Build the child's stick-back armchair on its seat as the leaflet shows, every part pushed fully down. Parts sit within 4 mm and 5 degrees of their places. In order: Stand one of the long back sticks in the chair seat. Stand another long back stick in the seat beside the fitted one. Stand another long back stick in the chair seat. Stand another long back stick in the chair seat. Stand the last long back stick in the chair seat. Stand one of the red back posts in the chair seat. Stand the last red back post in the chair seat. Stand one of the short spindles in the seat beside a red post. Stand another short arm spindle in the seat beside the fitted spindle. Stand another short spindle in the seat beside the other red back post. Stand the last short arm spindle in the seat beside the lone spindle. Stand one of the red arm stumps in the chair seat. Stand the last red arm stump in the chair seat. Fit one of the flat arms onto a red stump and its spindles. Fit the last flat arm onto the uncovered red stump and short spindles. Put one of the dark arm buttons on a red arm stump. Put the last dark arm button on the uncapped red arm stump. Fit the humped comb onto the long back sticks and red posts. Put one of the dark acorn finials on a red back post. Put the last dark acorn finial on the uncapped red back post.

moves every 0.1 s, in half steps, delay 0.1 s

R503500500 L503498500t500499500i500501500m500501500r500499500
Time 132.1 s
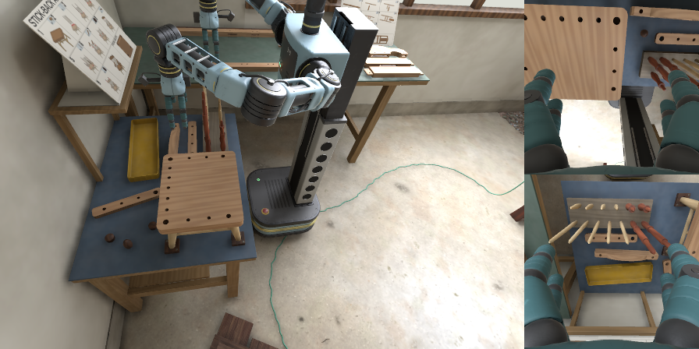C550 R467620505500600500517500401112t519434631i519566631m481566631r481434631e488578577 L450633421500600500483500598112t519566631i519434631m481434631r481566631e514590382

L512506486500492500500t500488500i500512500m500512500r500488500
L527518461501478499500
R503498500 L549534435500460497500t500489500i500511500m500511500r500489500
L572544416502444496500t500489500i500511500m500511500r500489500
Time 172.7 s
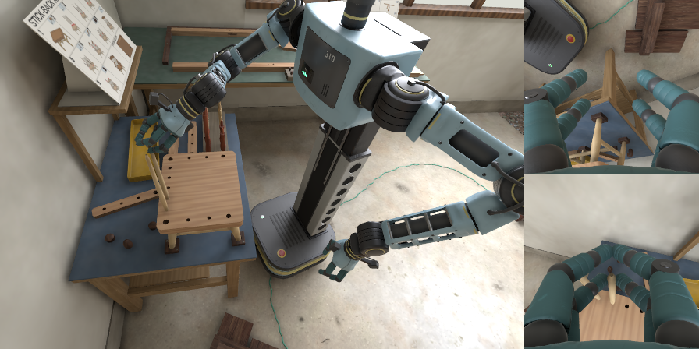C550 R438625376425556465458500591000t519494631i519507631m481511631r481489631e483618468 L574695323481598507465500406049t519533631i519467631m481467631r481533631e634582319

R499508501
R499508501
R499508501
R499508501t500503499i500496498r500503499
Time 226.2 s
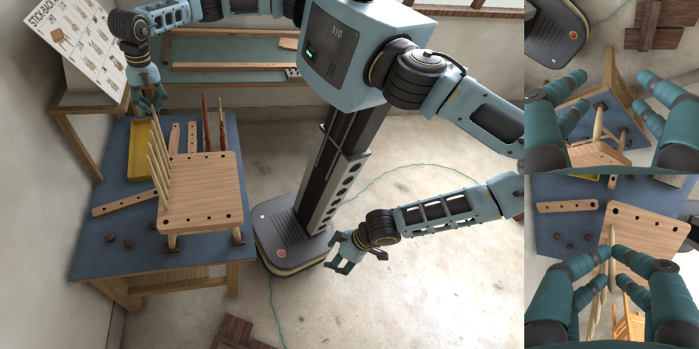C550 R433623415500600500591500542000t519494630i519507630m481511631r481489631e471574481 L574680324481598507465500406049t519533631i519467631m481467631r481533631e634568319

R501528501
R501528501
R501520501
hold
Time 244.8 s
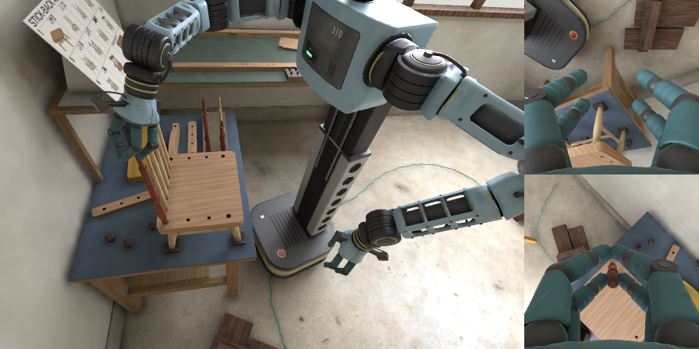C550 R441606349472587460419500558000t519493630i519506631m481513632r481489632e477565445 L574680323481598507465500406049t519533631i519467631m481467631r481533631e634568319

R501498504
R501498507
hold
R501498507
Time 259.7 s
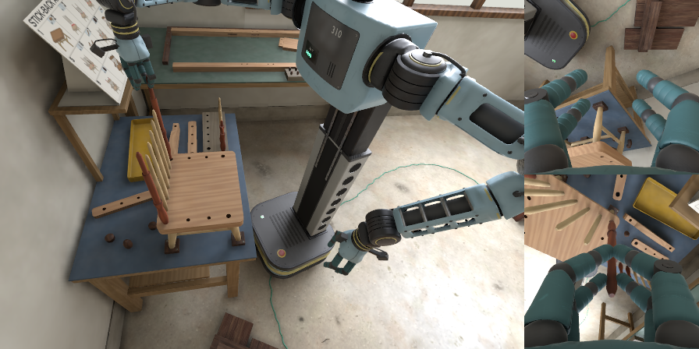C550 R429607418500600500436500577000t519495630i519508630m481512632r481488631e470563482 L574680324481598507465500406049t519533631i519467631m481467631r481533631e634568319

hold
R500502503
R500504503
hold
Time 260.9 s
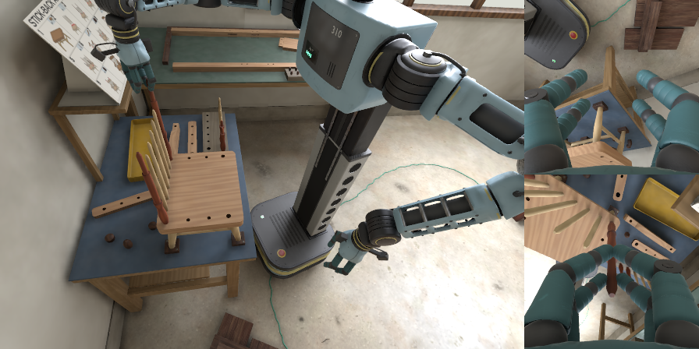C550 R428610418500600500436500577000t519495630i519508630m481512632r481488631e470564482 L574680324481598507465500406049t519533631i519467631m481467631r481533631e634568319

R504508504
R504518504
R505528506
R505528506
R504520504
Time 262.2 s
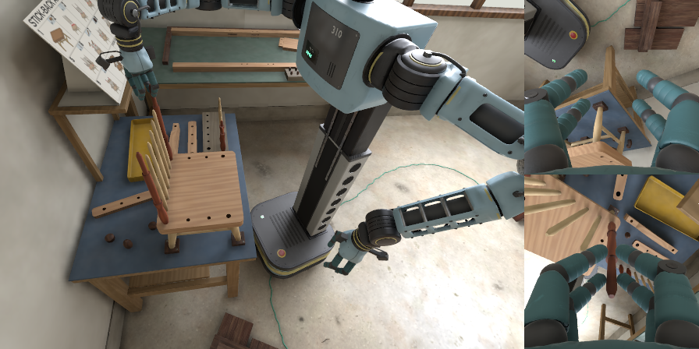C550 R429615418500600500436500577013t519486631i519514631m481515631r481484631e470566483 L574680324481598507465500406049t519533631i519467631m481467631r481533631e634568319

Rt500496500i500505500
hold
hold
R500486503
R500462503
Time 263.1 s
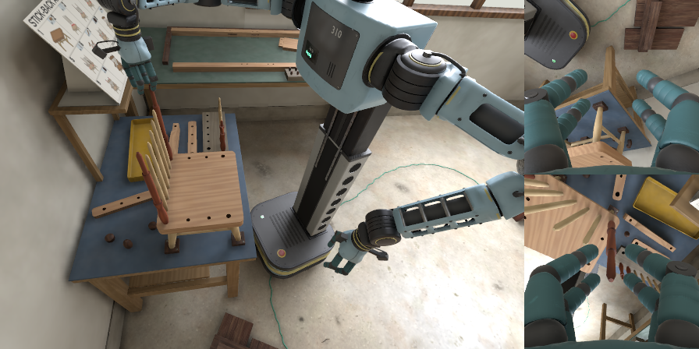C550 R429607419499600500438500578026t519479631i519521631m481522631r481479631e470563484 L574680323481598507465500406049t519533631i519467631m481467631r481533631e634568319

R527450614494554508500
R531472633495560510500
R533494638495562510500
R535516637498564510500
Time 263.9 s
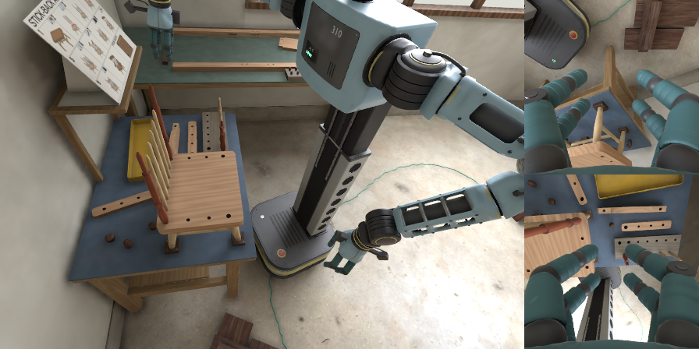C550 R437602456487599499495500600026t519479631i519521631m481522631r481479631e485563520 L574680324481598507465500406049t519533631i519467631m481467631r481533631e634568319

R537580613504564510500
R537584607504564510500
R536588603504564510500
R536592600505564509500
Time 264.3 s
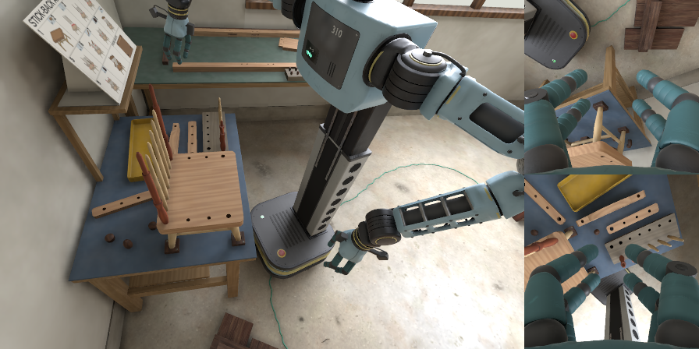C550 R443615475482598506531500595026t519479631i519521631m481522631r481479631e499564533 L574680324481598507465500406049t519533631i519467631m481467631r481533631e634568319

R536594597505562509500
R536596595508562509500m500499500
R536598592508562509500
R535600590510564507500
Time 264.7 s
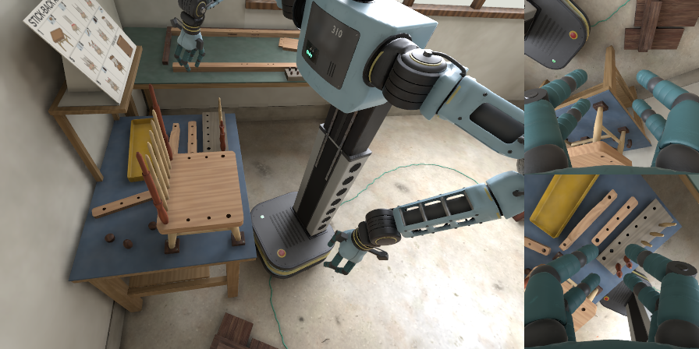C550 R448630491480597515562500578026t519479631i519521631m481522631r481479631e509562539 L574680324481598507465500406049t519533631i519467631m481467631r481533631e634568319

R536600589510564507500
R536600589511564506500
R536602589511562506500
R536602589513562505500
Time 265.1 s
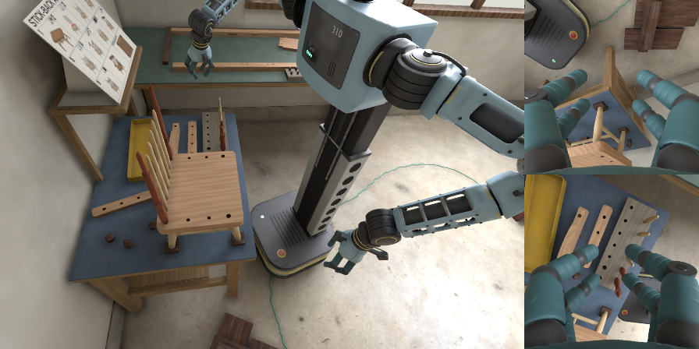C550 R454647506484595527586500551026t519479631i519521631m481521631r481479631e512562540 L574680324481598507465500406049t519533631i519467631m481467631r481533631e634568319

R537602586513562505500
R537602586511562503500
R538602585513562502500
R538604585513564502500
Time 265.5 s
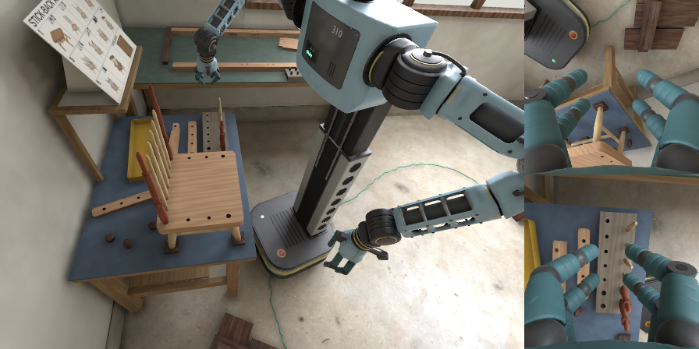C550 R459664521493593537598500518026t519479631i519521631m481521631r481479631e509565539 L574680324481598507465500406049t519533631i519467631m481467631r481533631e634568319

R537602583513562499500
R535600582513562499500e456546467
R531590572510552499500e456546464
R522576553508536500500e463540466
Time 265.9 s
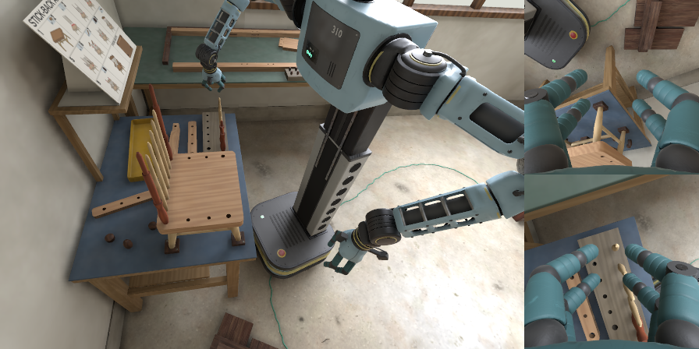C550 R466681535509590543598499482026t519479631i519521631m481521631r481479631e502572535 L574680324481598507465500406049t519533631i519467631m481467631r481533631e634568319

R513552532504520502500
R507528513
R504510504500504500500
R503502500
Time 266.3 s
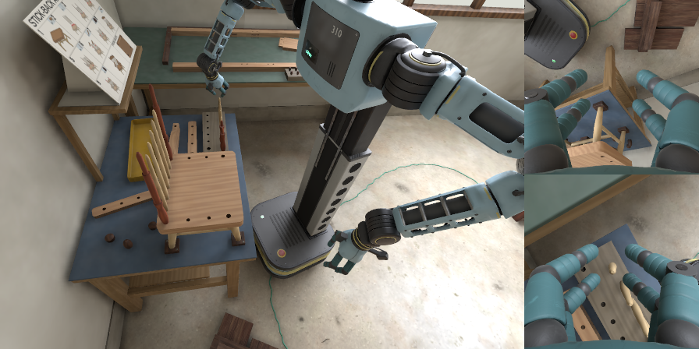C550 R469692542516588544594500466026t519479631i519521631m481521631r481479631e497577530 L574680324481598507465500406049t519533631i519467631m481467631r481533631e634568319

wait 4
R501500499
hold
R500500497
hold
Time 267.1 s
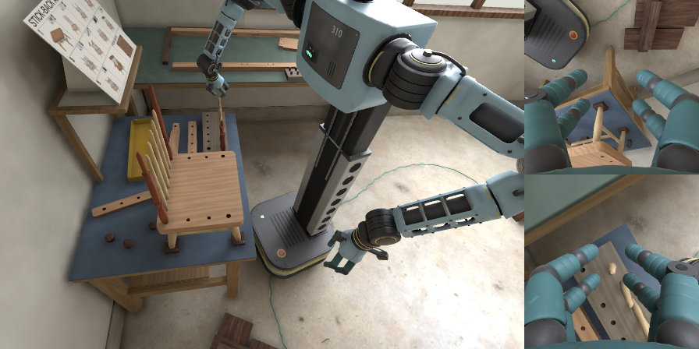C550 R469692542516588544594500465026t519479631i519521631m481521631r481479631e497578530 L574680324481598507465500406049t519533631i519467631m481467631r481533631e634568319

hold
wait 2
R504518504
R505536509
R507548510
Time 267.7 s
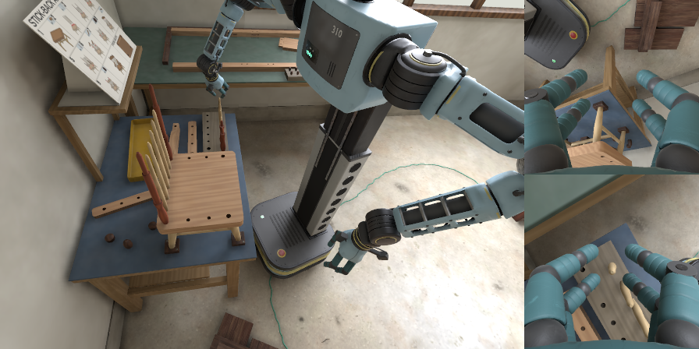C550 R469694542516588544594500465026t519479631i519521631m481521631r481479631e497578530 L574680324481598507465500406049t519533631i519467631m481467631r481533631e634568319

R505546509
R503532506
hold
R501506501
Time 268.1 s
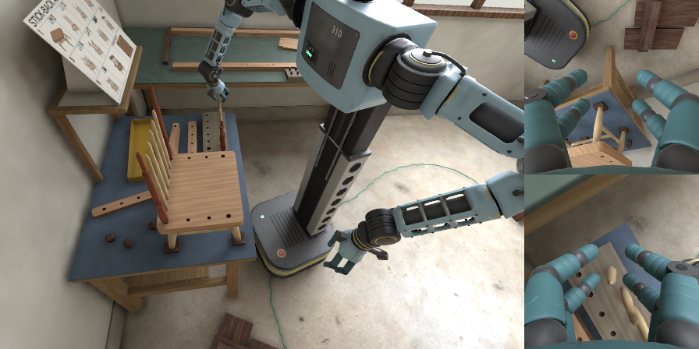C550 R469701543517588544594500465026t519479631i519521631m481521631r481479631e495584526 L574680324481598507465500406049t519533631i519467631m481467631r481533631e634568319

Rt500505500i500495500m500494500r500506500
hold
Rt500505500m500494500r500506500
Rt500505500i500495500m500494500r500506500
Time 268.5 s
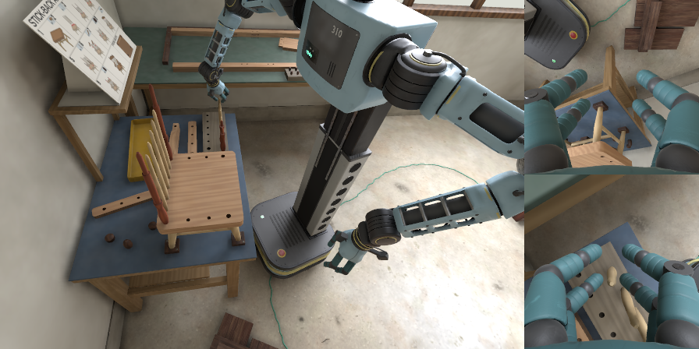C550 R470701543516588544594500465018t519483631i519518631m481516631r481483631e495584525 L574680324481598507465500406049t519533631i519467631m481467631r481533631e634568319

Rt500505500i500495500m500494500r500506500
Rt500505500i500495500m500494500r500506500
Rt500505500i500495500m500494500r500506500
Rt500505500i500495500m500499499r500501499
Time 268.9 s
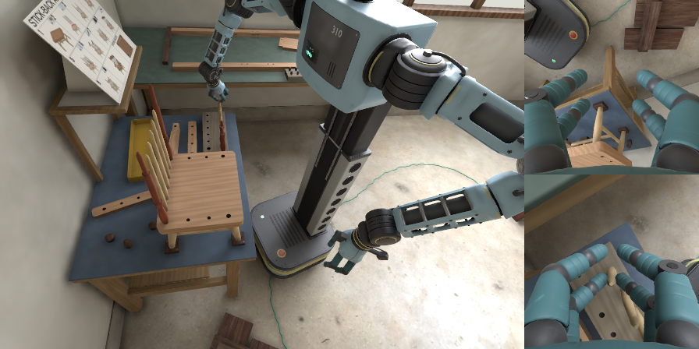C550 R470701544516588544594500465007t519489631i519513631m481511632r481488632e495584525 L574680324481598507465500406049t519533631i519467631m481467631r481533631e634568319

Rt500505500i500495500
Rt500504500i500495500
Rt500503500i500495500
Rt500505497i500493496m500490496r500510496
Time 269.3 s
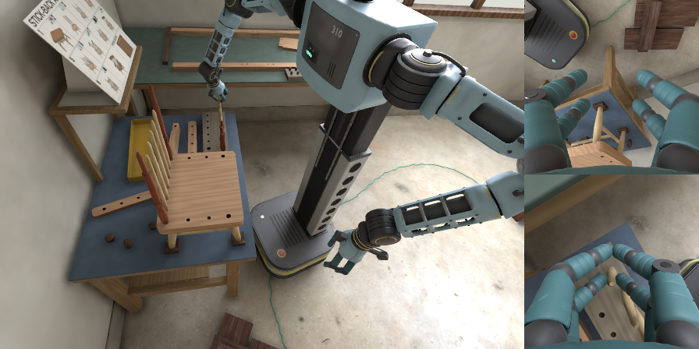C550 R470701544516588544594500465000t519494632i519508631m481512631r481488631e495584525 L574680324481598507465500406049t519533631i519467631m481467631r481533631e634568319

Rt500507496i500490495m500487495r500513495
Rt500502498i500497497m500494498r500506498
Rt500502499i500497498
hold
Rm500494498
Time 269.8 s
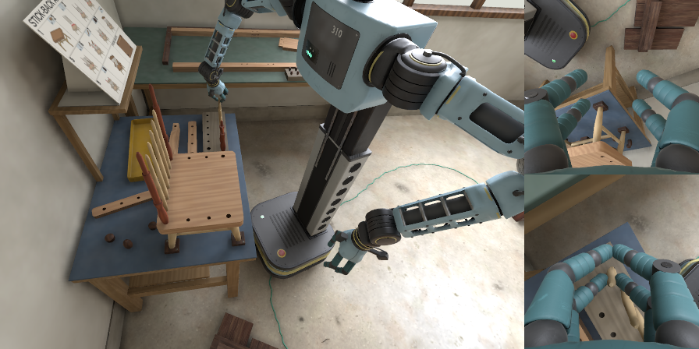C550 R470701544516588544594500465000t519495630i519508630m481511631r481489631e494584525 L574680324481598507465500406049t519533631i519467631m481467631r481533631e634568319

R503484500
R503460500
R496434496500494500500
R483418488500488500500t500502499i500497499
R468410472500476500500
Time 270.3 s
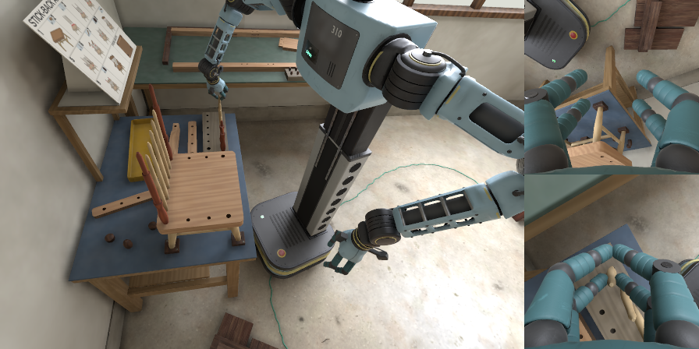C550 R469696543516588544594500466000t519495631i519508630m481511631r481489631e496580528 L574680324481598507465500406049t519533631i519467631m481467631r481533631e634568319

R454410450500462500500
R445412426500450500500
R445416406500444500500
R451422392500442500500
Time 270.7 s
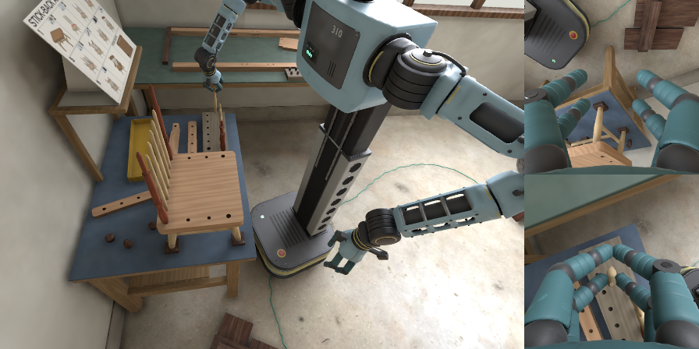C550 R463682537508588546599500483000t519495630i519508631m481511631r481489631e500573533 L574680324481598507465500406049t519533631i519467631m481467631r481533631e634568319

R460426381500442500500
R469432376500442500500
R479436372500442500500
R486442368500440500500
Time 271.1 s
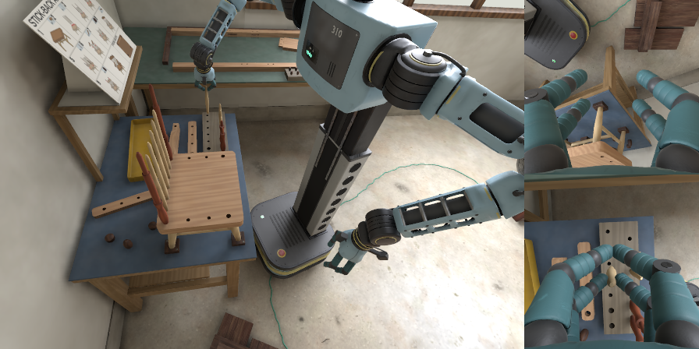C550 R455669519492588546599501515000t519495630i519508631m481511631r481489631e501571534 L574680324481598507465500406049t519533631i519467631m481467631r481533631e634568319

R492446365501440499500
R495450363500440500500
R499452361500442500500e456510462
R502456361500442500500
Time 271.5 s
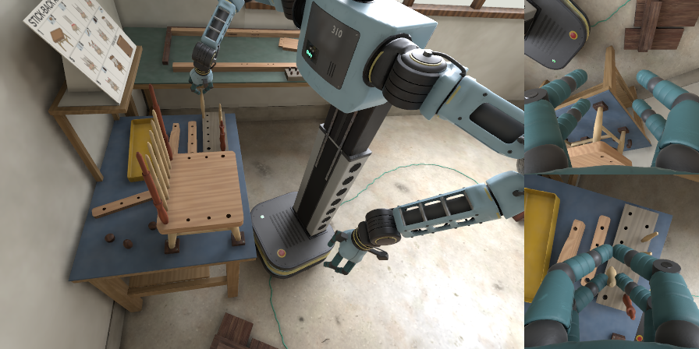C550 R453660497478588542588500547000t519495630i519508631m481511631r481489631e497572531 L574680324481598507465500406049t519533631i519467631m481467631r481533631e634568319

R505458361500442500500
R508464362500442500500
R511466362500442500500
R511468362499442499500
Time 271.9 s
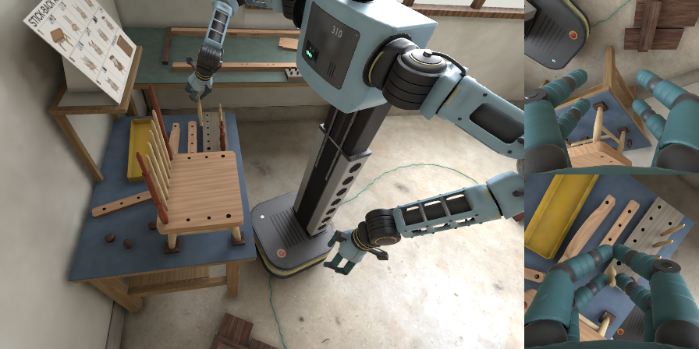C550 R453653474465588533568500573000t519495630i519508631m481511631r481489631e489573524 L574680324481598507465500406049t519533631i519467631m481467631r481533631e634568319

R513470362499442499500e450508429
R513474362499442499500e450502423
R513476362499442501500e453502418
R513478362499442501500
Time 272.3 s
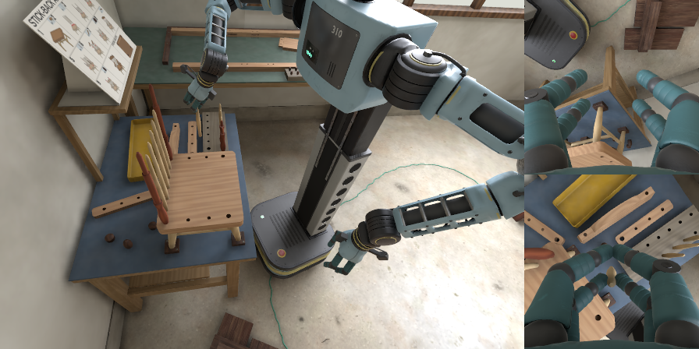C550 R455648450457588520541499591000t519495630i519508631m481511631r481489631e481575512 L574680324481598507465500406049t519533631i519467631m481467631r481533631e634568319

R515480360499442501500
R515484360499442499500
R513486359499442499500
R512488360497442500500
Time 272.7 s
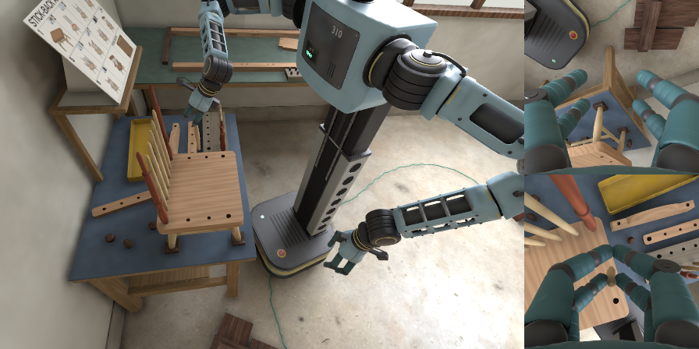C550 R457645427453588505510499600000t519495630i519508631m481511631r481489631e474576497 L574680324481598507465500406049t519533631i519467631m481467631r481533631e634568319

R511490359497442500500
R511492359497440500500
R509496360497440500500
R506498360497440500500
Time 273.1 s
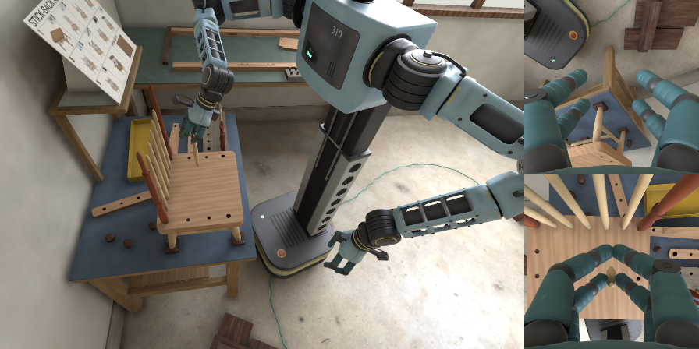C550 R458644403454588490477499597000t519495630i519508631m481511631r481489631e471577482 L574680323481598507465500406049t519533631i519467631m481467631r481533631e634568319

R505502361497442500500
R503504360497448500500
R501508360497456500500
R495510363496470501500
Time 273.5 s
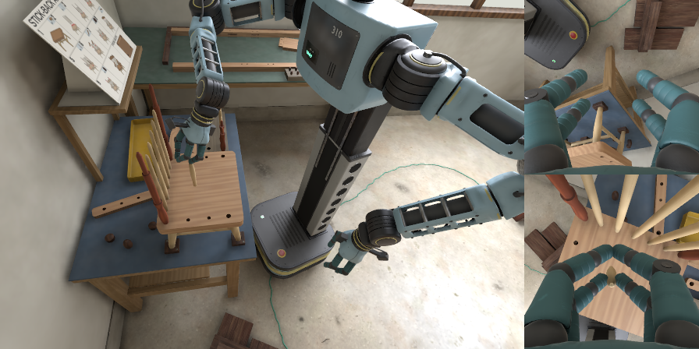C550 R460644379460589477447499585000t519495630i519508631m481511631r481489631e472577466 L574680323481598507465500406049t519533631i519467631m481467631r481533631e634568319

R492514368496482501500
R492524395
R495536436
R497536473
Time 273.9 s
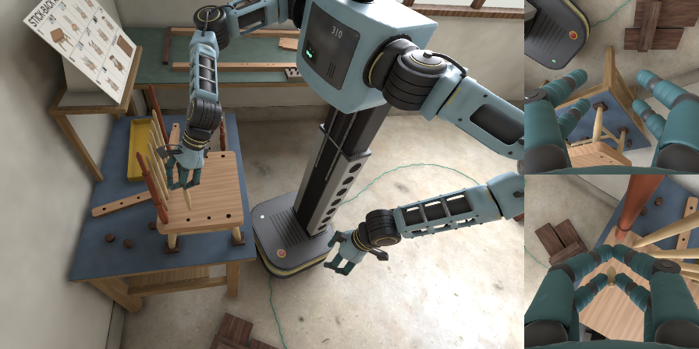C550 R459647357464589471436499577000t519495630i519508631m481511631r481489631e478580448 L574680323481598507465500406049t519533631i519467631m481467631r481533631e634568319

R496526496
hold
R498504504
hold
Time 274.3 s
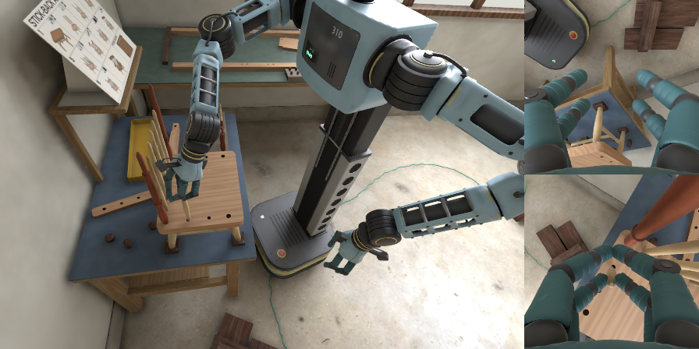C550 R458652353464588470436500577000t519495630i519508631m481511631r481489631e481582444 L574680324481598507465500406049t519533631i519467631m481467631r481533631e634568319

hold
hold
hold
R500498506
